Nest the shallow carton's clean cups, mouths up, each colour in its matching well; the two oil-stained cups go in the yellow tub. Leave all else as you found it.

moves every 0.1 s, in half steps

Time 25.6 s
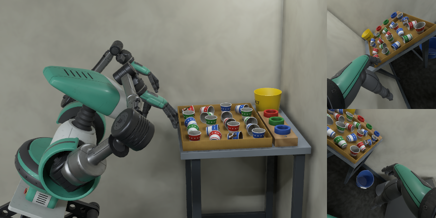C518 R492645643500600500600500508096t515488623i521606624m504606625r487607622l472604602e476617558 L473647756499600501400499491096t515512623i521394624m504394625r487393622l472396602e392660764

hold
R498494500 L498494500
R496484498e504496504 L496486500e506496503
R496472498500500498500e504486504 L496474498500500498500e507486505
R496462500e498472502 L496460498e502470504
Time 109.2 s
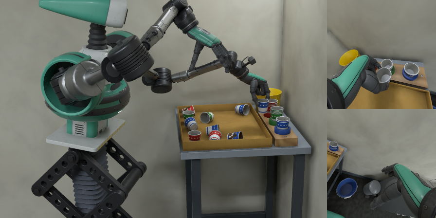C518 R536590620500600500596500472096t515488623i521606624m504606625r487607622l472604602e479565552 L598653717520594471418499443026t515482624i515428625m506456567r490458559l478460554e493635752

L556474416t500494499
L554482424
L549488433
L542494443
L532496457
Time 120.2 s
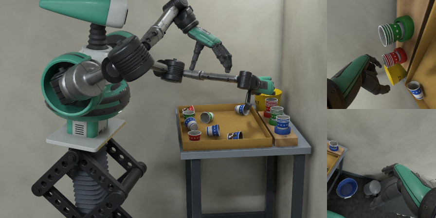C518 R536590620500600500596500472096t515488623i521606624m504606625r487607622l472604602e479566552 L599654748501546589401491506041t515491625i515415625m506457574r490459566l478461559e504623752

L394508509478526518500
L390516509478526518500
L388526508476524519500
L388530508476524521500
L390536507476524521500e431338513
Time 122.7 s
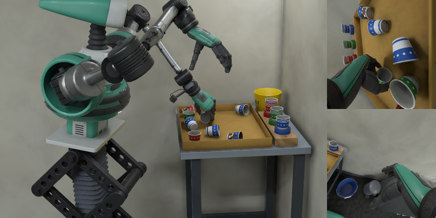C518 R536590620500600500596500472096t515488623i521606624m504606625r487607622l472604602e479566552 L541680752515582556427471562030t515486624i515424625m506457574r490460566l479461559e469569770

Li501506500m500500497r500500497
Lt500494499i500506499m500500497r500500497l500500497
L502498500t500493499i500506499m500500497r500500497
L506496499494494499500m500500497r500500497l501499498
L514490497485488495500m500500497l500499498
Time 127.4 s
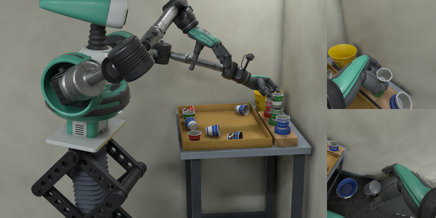C518 R536590620500600500596500472096t515488623i521606624m504606625r487607622l472604602e479566552 L611652722558564451435500424025t515482624i515428625m507456567r490458559l478460553e493607765

L500550498
L500548500t500499500i500501500
L500540502t500501500i500499500
L500522500t500502500i500498500
Lt500502500i500498500
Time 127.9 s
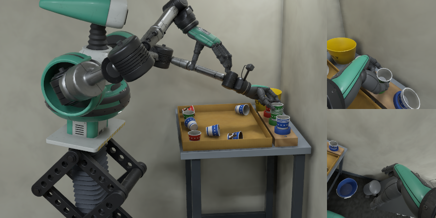C518 R536590620500600500596500472096t515488623i521606624m504606625r487607622l472604602e479566552 L611660722558564450435500424027t516483624i515426625m506456567r490458559l478460553e493611764

Lt499503500i500498500
Lt499506500i500493500m500500501r500500501l500500501
Lt499510500i500490500m500501504r500500502l500500502
Lt500506500m500501505
Lt500502500m500500505r500500502
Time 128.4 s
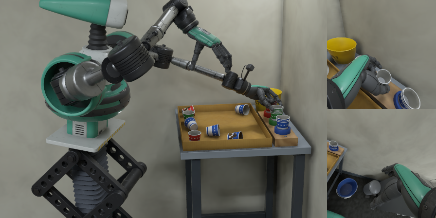C518 R536590620500600500596500472096t515488623i521606624m504606625r487607622l472604602e479566552 L611661722558564451435500424040t515492624i515416625m506457571r490459561l478460555e493611764

L498496500500500502500m500500504r500500502l500500502
L492486499503500508500r500500502
L485476495505500514500r500500502
L477472488510500521500r500500502l501500502
L470474481513500527500r500500502
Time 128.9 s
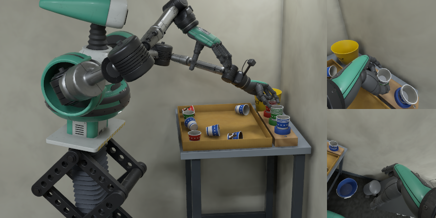C518 R536590620500600500596500472096t515488623i521606624m504606625r487607622l472604602e479566552 L607656721551573455436497423040t515491624i515416625m506457574r490459564l478460558e493608765

L463480474513500533500
L459488468514502535500r500501501l500501501e519494490
L454496465516502537500r500501501
L452502463516502539500
L450512461516500539500l501500500
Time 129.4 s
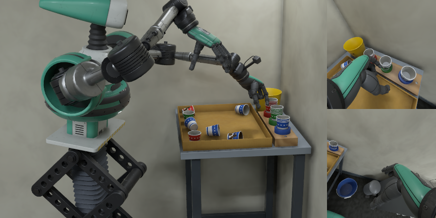C518 R536590620500600500596500472096t515488623i521606624m504606625r487607622l472604602e479566552 L595655713524591466438487423040t515491624i515416625m506457574r490460566l478461559e498608762

L450518459516500539500
L451526457516500539500
L453530457516502539500
L453534457516502539500
L456534460516500537500
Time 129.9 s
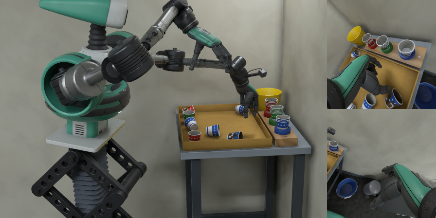C518 R536590620500600500596500472096t515488623i521606624m504606625r487607622l472604602e479566552 L581663703492598480443479420040t515491624i515416625m506457574r490460566l479461559e507613753

L458534462518500536500
L462532464516500537500
L466530467516500535500e535510450
L471526473513500533500e531500455
L478518478511500527500e526492463
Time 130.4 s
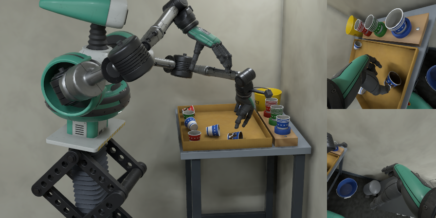C518 R536590620500600500596500472096t515488623i521606624m504606625r487607622l472604602e479566552 L570671695462592493451474417040t515491624i515416625m506457574r490460566l479461559e516617740

L482514484508500519500e521490472
L491508491505500510500
hold
hold
hold
hold
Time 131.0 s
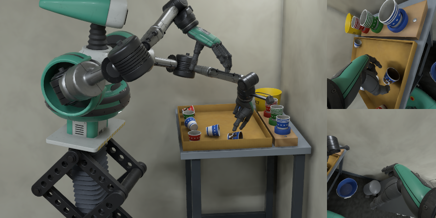C518 R536590620500600500596500472096t515488623i521606624m504606625r487607622l472604602e479566552 L569672694456590496453473416040t515491624i515416625m506457574r490460566l479461559e519616736

L498512498e502496500
L496524496e502492500
L495532494e502500496
L495532492t500497500i500504500e501508494
L493528495t500491500i500509500
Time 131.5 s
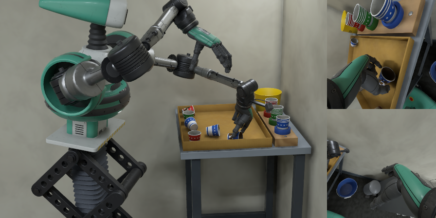C518 R536591620500600500596500472096t515488623i521606624m504606625r487607622l472604602e479565552 L567679692456590496453473416037t515490624i515418625m506457574r490460566l479461559e519616735

L498518496500500500500t500497500i500504500
L500508498t500495500i500505500m500500499r500500499l500500499
Lt499500500i500502500m499500500r500500501l500500501
Lt500497500i500505500l500500501
Lt500496500m500500501r500500501
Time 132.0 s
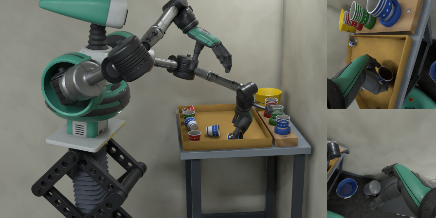C518 R536590620500600500596500472096t515488623i521606624m504606625r487607622l472604602e479566552 L567681692456590496453473416028t515484624i515425625m506457574r490460566l478461560e519617735

hold
Lt500499500i500501500
L500498502t500495499i500505499m500500498r500500498l501500498
L508490515500502496500m500500497r500500497
L515482533499502490500t501494500i501506500m500500497r500500497l501500497
L523472552498504484500m500500497r500500497
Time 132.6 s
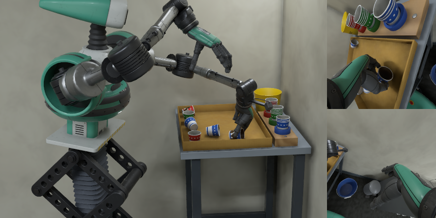C518 R536590620500600500596500472096t515488623i521606624m504606625r487607622l472604602e479566552 L570678696460592496450475417025t515482624i515426625m506457571r490460563l479461557e518616737

L529466563496504480500m500500497r500500497l500500498
L534460575496506476500t500494499i500506499m500500497r500500497l500500498
L536458581497506474500
L541456588497506472500m500499498r500499498l500499498
L544454592495506470500
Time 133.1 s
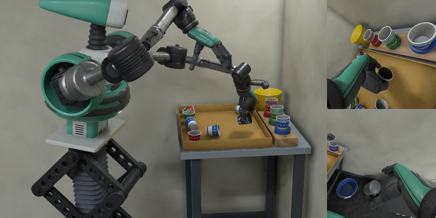C518 R536590620500600500596500472096t515488623i521606624m504606625r487607622l472604602e479566552 L581668717481598495441484421025t515481624i515428625m506456567r490459560l478460554e509609752

L544454594495508466500
L544456594497508466500
L546458594497508466500
L548460596494506464500
L548464596494506464500
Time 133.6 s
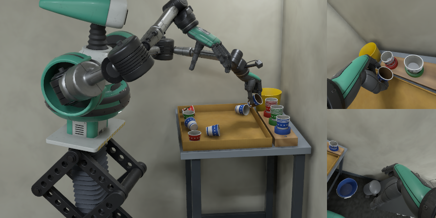C518 R536590620500600500596500472096t515488623i521606624m504606625r487607622l472604602e479566552 L595657742511599490433500425024t515481624i515428625m506456567r490459559l478460554e496602764

L548468596495508466500
L552470595497508466500
L552476595497506468500
L554482591495506470500
L551488587495506470500
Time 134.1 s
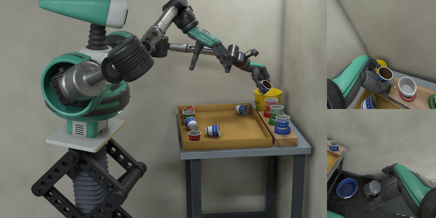C518 R536590620500600500596500472096t515488623i521606624m504606625r487607622l472604602e479566552 L609650766537592484430516430024t515481624i515428625m506456567r490459559l478460554e490599768

L548492579495504474500
L543498570498504478500e517508488
L536502557498502482500t500494499i501506499m500500499e523508488
L527502543498502484500
L514504523
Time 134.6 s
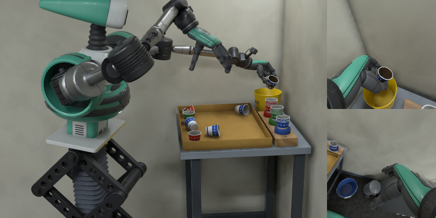C518 R536591620500600500596500472096t515488623i521606624m504606625r487607622l472604602e479566552 L619649781551584481431526432023t515480624i515429625m506456566r490459559l478460554e494601765

L507500507
hold
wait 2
L500500500
hold
hold
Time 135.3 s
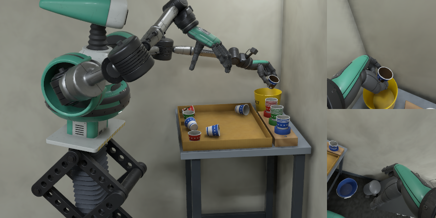C518 R536590620500600500596500472096t515488623i521606624m504606625r487607622l472604602e479566552 L620649782551584481432526432022t515480624i515429625m506456566r490459559l478460554e495602765

L500508500
L502518500
L502536500
L500552500
L500560500
